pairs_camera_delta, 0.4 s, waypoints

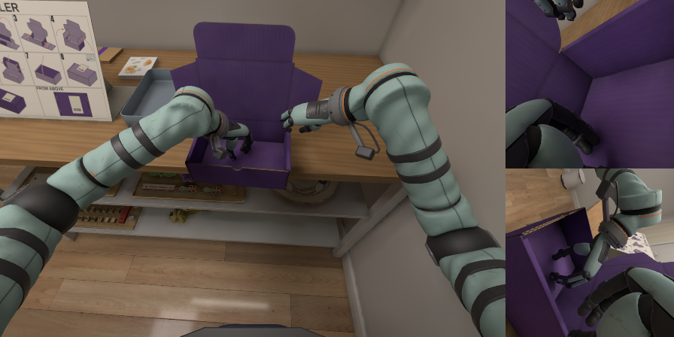R 98 -90 494, -5 11 99, -98 -18 -3, 15, tips 13 25 104, 18 53 105, 4 52 105. L -34 -40 575, 0 61 79, -72 55 -43, 24, tips 12 -21 105, 17 -58 106, 4 -57 105. Base. Head 0 40. Camera 1285, 0 -61 -79

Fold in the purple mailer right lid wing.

R: position x=+28 y=-16 z=-7 rotation rx=-5.7 ry=-8.5 rz=+13.6 grip=-10 thumb thumb_x=-1 thumb_y=+4 thumb_z=+0 index index_x=+0 index_y=-6 index_z=+0 middle middle_x=+0 middle_y=-8 middle_z=+0 | L: position x=-1 y=+4 z=+7 rotation rx=-0.1 ry=-0.3 rz=+0.3 grip=-15 thumb thumb_x=+1 thumb_y=-5 thumb_z=-1 index index_x=+0 index_y=-1 index_z=+0 middle middle_x=+0 middle_y=+0 middle_z=+0 | base forward=+0 left=+0 turn_left=+0.0
